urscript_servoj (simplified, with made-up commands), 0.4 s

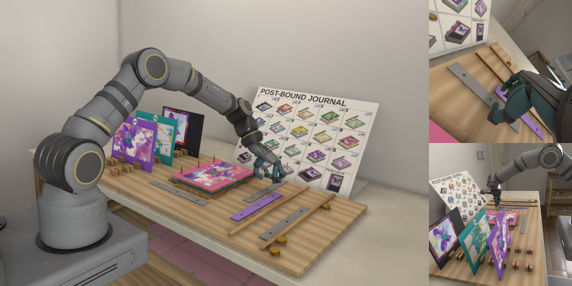R joints -8 43 -20 78 -27 58 97, 556 -157 872, 0 0 -100, 1 -100 0, 18, tips 14 18 90, 14 61 92, 5 37 63. Torso joints 489. Base. Camera -279 -631 1254, 75 60 -28, 64 -77 5
servoj([-0.1314, 0.7479, -0.3520, 1.3675, -0.4766, 1.0181, 1.6851])
rq_move(198)
set_thumb([0.014, 0.018, 0.090])
set_index([0.014, 0.061, 0.092])
set_middle([0.005, 0.037, 0.063])
set_torso([0.489])
set_base([0.000, 0.000, 0.0000])

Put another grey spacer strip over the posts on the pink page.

servoj([-0.1120, 0.7996, -0.3221, 1.3753, -0.5038, 0.9718, 1.7370])
rq_move(197)
set_thumb([0.014, 0.017, 0.090])
set_base([0.000, 0.000, 0.0001])
